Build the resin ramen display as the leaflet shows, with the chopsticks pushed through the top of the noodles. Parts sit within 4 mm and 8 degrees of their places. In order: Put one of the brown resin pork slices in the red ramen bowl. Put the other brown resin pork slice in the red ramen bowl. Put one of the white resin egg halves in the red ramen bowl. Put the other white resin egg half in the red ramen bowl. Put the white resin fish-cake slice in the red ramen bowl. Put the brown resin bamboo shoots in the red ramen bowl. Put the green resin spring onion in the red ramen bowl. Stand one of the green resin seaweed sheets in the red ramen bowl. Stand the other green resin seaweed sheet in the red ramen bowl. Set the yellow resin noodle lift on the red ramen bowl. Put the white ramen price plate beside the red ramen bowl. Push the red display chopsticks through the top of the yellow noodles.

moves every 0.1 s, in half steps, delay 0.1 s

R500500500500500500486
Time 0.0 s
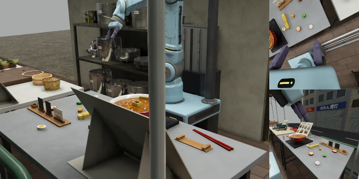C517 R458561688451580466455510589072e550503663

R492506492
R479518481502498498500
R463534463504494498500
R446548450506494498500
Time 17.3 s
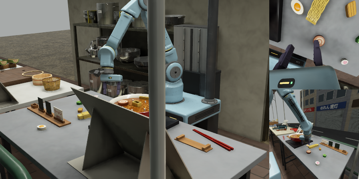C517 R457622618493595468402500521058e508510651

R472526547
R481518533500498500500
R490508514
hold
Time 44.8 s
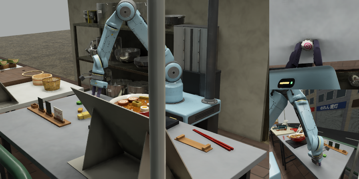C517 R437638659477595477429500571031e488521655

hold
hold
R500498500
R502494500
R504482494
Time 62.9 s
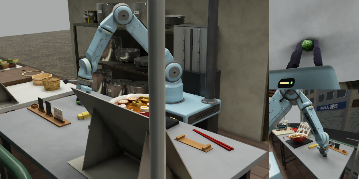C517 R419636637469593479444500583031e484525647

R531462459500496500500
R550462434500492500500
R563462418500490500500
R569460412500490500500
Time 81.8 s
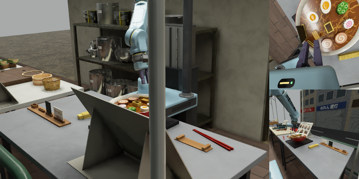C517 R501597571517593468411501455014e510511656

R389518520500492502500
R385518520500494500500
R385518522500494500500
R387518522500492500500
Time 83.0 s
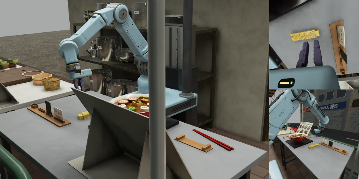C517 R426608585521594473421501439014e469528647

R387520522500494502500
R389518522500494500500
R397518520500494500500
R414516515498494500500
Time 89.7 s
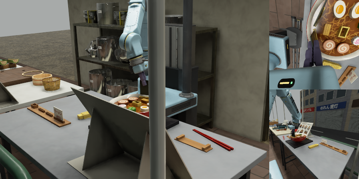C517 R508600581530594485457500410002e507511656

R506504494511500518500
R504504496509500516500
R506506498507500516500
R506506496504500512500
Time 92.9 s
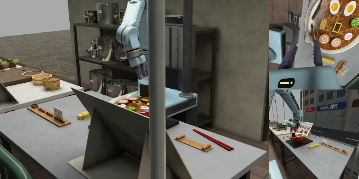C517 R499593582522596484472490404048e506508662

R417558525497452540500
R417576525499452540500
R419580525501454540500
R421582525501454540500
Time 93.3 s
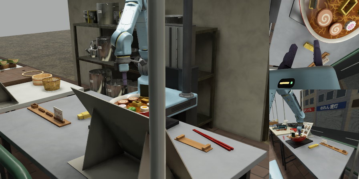C517 R481605588498599485512485402048e503510659

R421582525501454540500
R427574523501458536500
R439562518501464530500
R454548514501472524500
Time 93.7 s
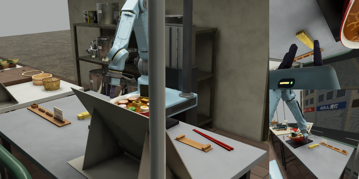C517 R464622593476595482546495412048e500514651

R472530509501482516500
R488516504
hold
hold
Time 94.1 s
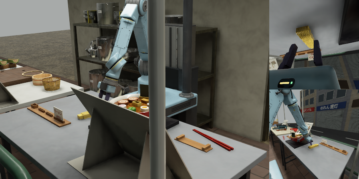C517 R459627594470593479556500417048e501516647

hold
R492516500500500502497
R486530498
R486536496
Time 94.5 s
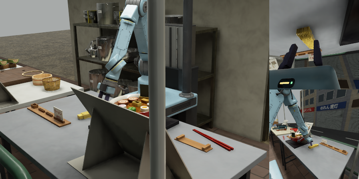C517 R457631594469593479556500417045e500518644

R486536496
R488534494
R490526494
R496514498
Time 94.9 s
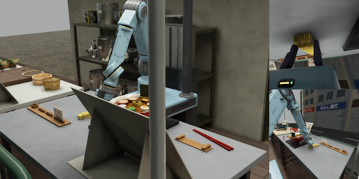C517 R455638593469593479556500417045e499522638

hold
hold
hold
R498500502500500500473
hold
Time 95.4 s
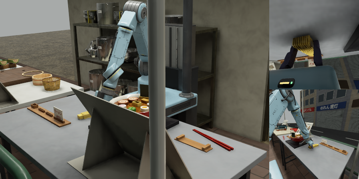C517 R455638593469593479556500417045e499522637

R498500502
R498500502
hold
hold
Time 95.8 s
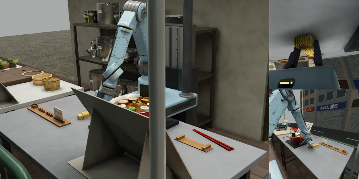C517 R454638594469593479556500417036e498522638

hold
R500496500
R500490500
R500480500
R500466500502496502500
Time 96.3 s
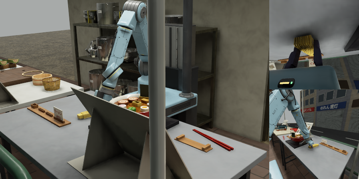C517 R454637594469593479556500417035e498521640

R500450500506492506500e499476540
R504442498517478515500
R506438494529462523500
R510432492537454531500
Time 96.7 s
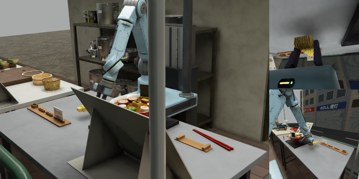C517 R455626594464592483566512426035e501516647

R508432494539452533500
R512434492539450533500
R514436488539450533500
R517436485539450533500
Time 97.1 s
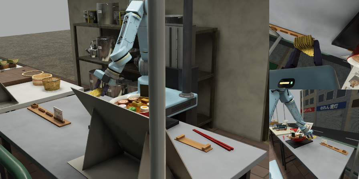C517 R457611592447585493580547462035e509513651

R519436481539450533500
R521442481539450533500
R523444479537450533500
R527446477537450533500
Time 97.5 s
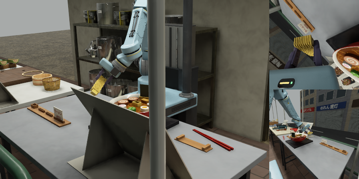C517 R461598588430571492570570511035e515511654

R529450475537452533500
R533452471539450533500
R535456469539450533500
R537462469539450533500
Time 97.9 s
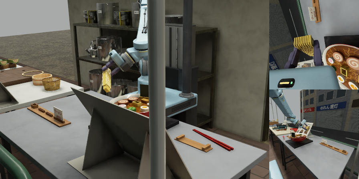C517 R468587582419556482539574555035e519510656

R541466469539450533500
R543470466537450531500
R543474464537450531500
R543482466537450531500
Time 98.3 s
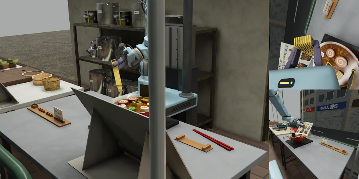C517 R477579575417544465496557582035e522509659

R545488464539450533500
R545496466539450533500
R545502466537450531500
R543506468535454529500
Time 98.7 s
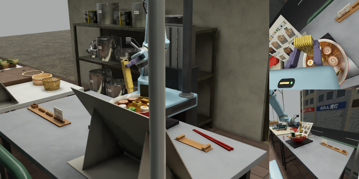C517 R487578567425538446452525584035e524509659

R537514473531460525500
R525526483521474515500
R510532494508488506500
R502522498
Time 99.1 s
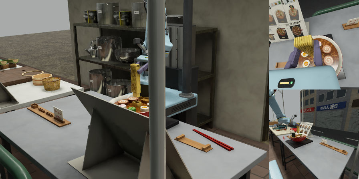C517 R494582562433538436431500572035e525510657

R500508500
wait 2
R500500500
R500504500
R502508498
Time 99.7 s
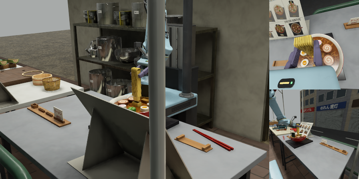C517 R494584562434538435430500571035e525511656

R502510500
R500510500
R500510500
R500512500
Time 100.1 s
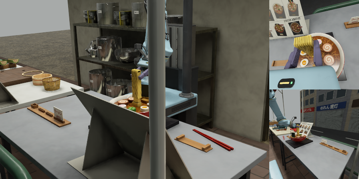C517 R494586562434538435430500571035e526511654

R502512500
R500510500
R500510500
R500510500
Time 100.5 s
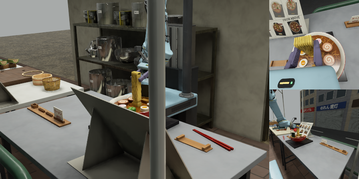C517 R494588562434538435430500571035e526512653

R502510500
R502510500
hold
hold
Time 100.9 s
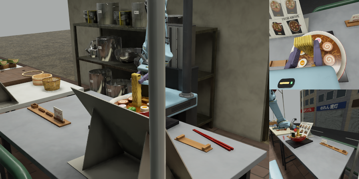C517 R494590562434537435430500572035e526512652

R500504500500500500510
R500502500500500500509
R498500500
R496498502
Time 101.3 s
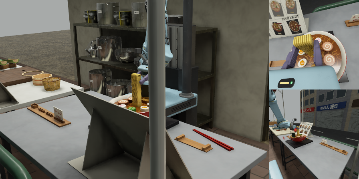C517 R494590562434537435430500571045e526513652

hold
R498498502
R500490504
R502480504
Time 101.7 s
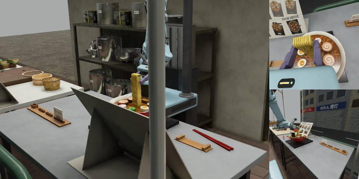C517 R493590563434537435430500572045e526512653

R504464504
R504454506500502500500
R496442506500510492500
R482440507499522484500
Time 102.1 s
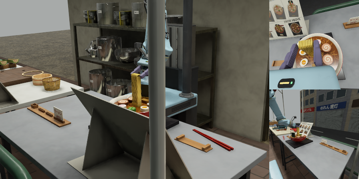C517 R494581564433538436431500573045e525509659

R449460516499538472500
R417484525499550464500
R401500529499554460500
R401508529499554460500
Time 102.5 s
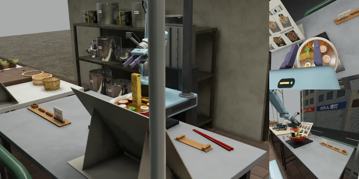C517 R480574568427554458458514590045e520508660

R399518528499556458500
R397530524499556458500
R399544518499554460500
R400558514501552460500
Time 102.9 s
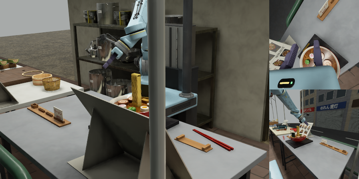C517 R458579573436575486504521598045e511512651

R404570507499550462500
R408578503499548466500
R414578501499544468500
R414578501499544468500
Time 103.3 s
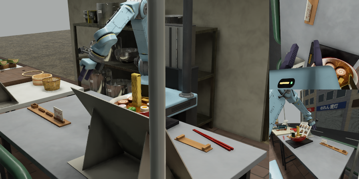C517 R438595575458590507545515588045e494524637

R418570503499538472500
R426562503499530476500
R430554502499522484500
R434550504500516488500
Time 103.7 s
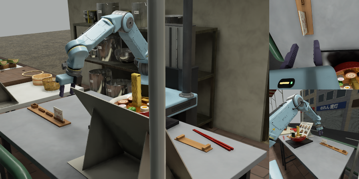C517 R421609575480597515568503573045e477539629

R448538506498510492500
R464524505498506496500
R482510501
hold
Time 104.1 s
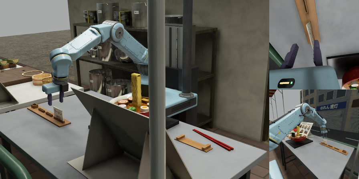C517 R410616576486598515574500568045e469546627

R500500500
hold
R502504498500500500467
R502516492500502500500
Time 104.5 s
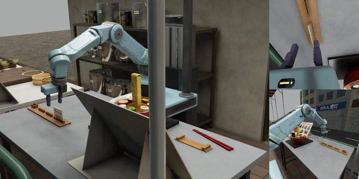C517 R410617576486598515574500568045e469546627

R502530486
R498536490500502500500
R496536500e498518488
R494536506
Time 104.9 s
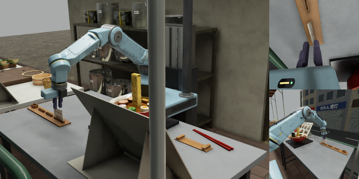C517 R410623574486598515575500567012e468550624

R496530504
R498516504
R500506502
R500500500
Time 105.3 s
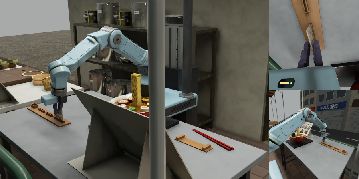C517 R409628575486598515575500566012e467551624

hold
R500500500500500500489
R500500500
R498500498
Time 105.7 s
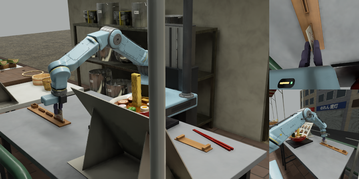C517 R409628575486598515575501567003e467551624

R498502498
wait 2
R500500500
hold
R500498500
R500494500
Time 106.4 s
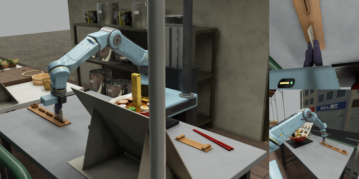C517 R409628574486598515575500567002e467552624

R500490500
R500484500
R500476500
R504468498500506500500
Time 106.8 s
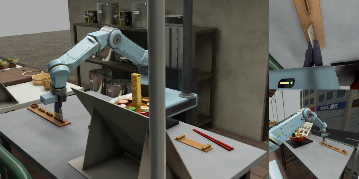C517 R409626574486598515575500567002e468551624

R512466492496516500500
R525470483492534502500
R539478475490552502500
R551488468492562502500
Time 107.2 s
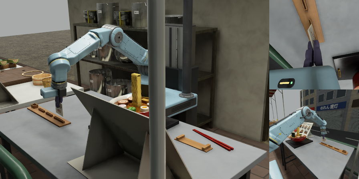C517 R413619572488598514586504551002e471548624

R555492464494568500500
R557496466496568498500
R555500468500568498500
R551500468500568498500
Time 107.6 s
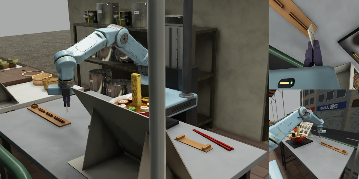C517 R425617564495599514600505502002e478551618

R549502468500570496500
R547502472500570496500
R545500472498570496500
R543500472498568498500
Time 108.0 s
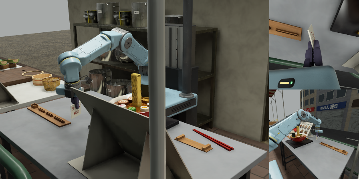C517 R435617558505599514587503450002e482554614

R541500473500568498500
R543500472500568496500e525506485
R539500475500568496500
R541500473500570498500
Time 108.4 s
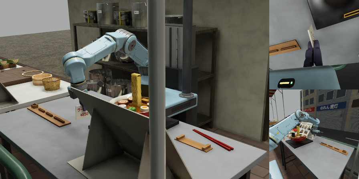C517 R445617552513599509550501413002e487555611

R541502473500568498500
R543500470498568496500
R541500471498568496500
R545500470500570498500
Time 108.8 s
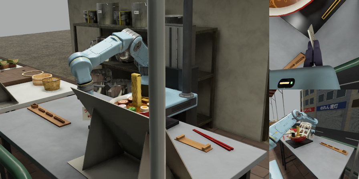C517 R454618545518598500500500400002e494554609

R547498468500568498500
R549498466498568498500
R547500466498566498500e556504488
R543502470498554498500
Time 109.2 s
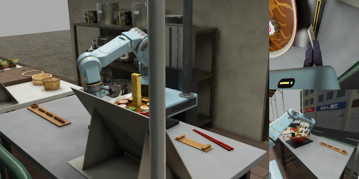C517 R464617538517598490450500414002e505554607

R533506477500540498500
R519510485500524498500
R510514492500510500500
R504512498
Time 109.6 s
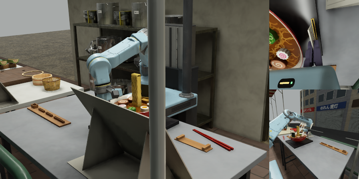C517 R470619534515598486429501430002e510556606

R500508502
R498508502
R500508500
hold
